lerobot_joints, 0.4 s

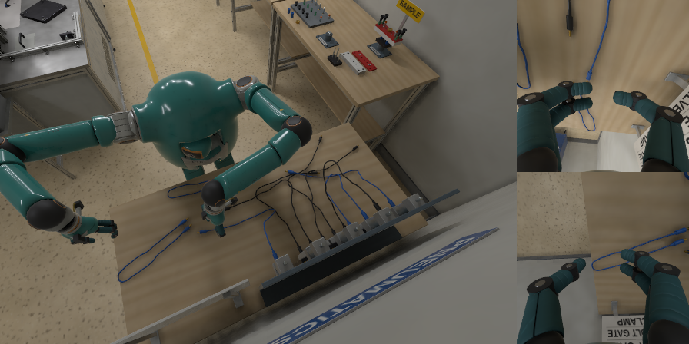R joints -17 105 45 116 108 -94 -58, 345 -421 176, 1 0 -100, 0 100 0, 50, tips 0 -34 146, 12 33 147, -12 33 147. L joints 122 37 -87 94 109 -71 -92, 445 -64 151, 3 -17 -99, 99 13 0, 26, tips 0 22 129, 12 -21 130, -12 -21 130. Torso joints 448. Base. Camera 708 -23 974, -42 20 -88, 40 92 2
{"right_j1.pos": -16.5, "right_j2.pos": 104.9, "right_j3.pos": 45.1, "right_j4.pos": 115.7, "right_j5.pos": 107.7, "right_j6.pos": -93.6, "right_j7.pos": -58.4, "right_grip.pos": 39, "right_thumb_x.pos": 0.0, "right_thumb_y.pos": -33.8, "right_thumb_z.pos": 145.6, "right_index_x.pos": 11.5, "right_index_y.pos": 33.0, "right_index_z.pos": 146.6, "right_middle_x.pos": -11.5, "right_middle_y.pos": 33.0, "right_middle_z.pos": 146.6, "left_j1.pos": 122.5, "left_j2.pos": 37.2, "left_j3.pos": -87.1, "left_j4.pos": 94.4, "left_j5.pos": 109.0, "left_j6.pos": -71.2, "left_j7.pos": -91.8, "left_grip.pos": 21, "left_thumb_x.pos": 0.0, "left_thumb_y.pos": 22.0, "left_thumb_z.pos": 129.4, "left_index_x.pos": 11.5, "left_index_y.pos": -21.2, "left_index_z.pos": 130.1, "left_middle_x.pos": -11.5, "left_middle_y.pos": -21.0, "left_middle_z.pos": 130.3, "t1.pos": 448.2, "forward.pos": 0.0, "left.pos": 0.0, "turn_left.pos": 0.0}

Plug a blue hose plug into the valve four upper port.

{"right_j1.pos": -16.5, "right_j2.pos": 104.9, "right_j3.pos": 45.1, "right_j4.pos": 115.7, "right_j5.pos": 107.7, "right_j6.pos": -93.6, "right_j7.pos": -58.4, "right_grip.pos": 40, "right_thumb_x.pos": 0.0, "right_thumb_y.pos": -34.1, "right_thumb_z.pos": 145.6, "right_index_x.pos": 11.5, "right_index_y.pos": 33.4, "right_index_z.pos": 146.7, "right_middle_x.pos": -11.5, "right_middle_y.pos": 33.4, "right_middle_z.pos": 146.7, "left_j1.pos": 117.1, "left_j2.pos": 25.7, "left_j3.pos": -89.5, "left_j4.pos": 90.4, "left_j5.pos": 104.1, "left_j6.pos": -65.9, "left_j7.pos": -101.2, "left_grip.pos": 21, "left_thumb_x.pos": 0.0, "left_thumb_y.pos": 21.9, "left_thumb_z.pos": 129.4, "left_index_x.pos": 11.5, "left_index_y.pos": -21.5, "left_index_z.pos": 129.9, "left_middle_x.pos": -11.5, "left_middle_y.pos": -21.2, "left_middle_z.pos": 130.1, "t1.pos": 448.1, "forward.pos": 0.0, "left.pos": -0.1, "turn_left.pos": 0.0}
